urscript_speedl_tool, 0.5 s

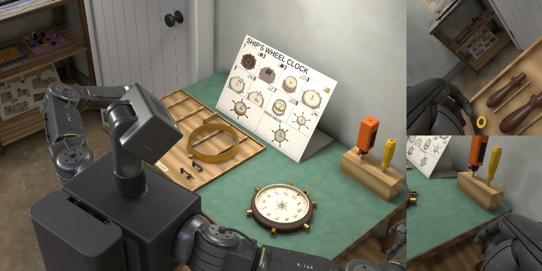R 498 1165 988, -44 88 16, 34 0 94, 46, tips 12 0 105, 13 79 106, 5 37 62, -8 34 55, -18 33 50. L -314 1227 1585, 0 100 0, 66 0 -75, 15, tips 14 -21 91, 14 -59 92, 5 -37 62, -9 -34 56, -18 -33 50. Base. Camera 2054, 0 63 78, 100 1 0

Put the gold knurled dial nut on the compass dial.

speedl(in_tool([0.000, 0.000, 0.000, 0.00, 0.00, 0.00]), a=5) # right
rq_move(111) # right
set_thumb([0.000, 0.000, 0.000]) # right
set_index([0.000, 0.000, 0.000]) # right
set_middle([0.000, 0.000, 0.000]) # right
set_ring([0.000, 0.000, 0.000]) # right
set_little([0.000, 0.000, 0.000]) # right
speedl(in_tool([-0.009, -0.032, 0.034, 0.00, 0.00, 0.00]), a=5) # left
rq_move(209) # left
set_thumb([0.000, 0.000, 0.000]) # left
set_index([0.000, 0.000, 0.000]) # left
set_middle([0.000, 0.000, 0.000]) # left
set_ring([0.000, 0.000, 0.000]) # left
set_little([0.000, 0.000, 0.000]) # left
set_base([0.000, 0.000, 0.000])
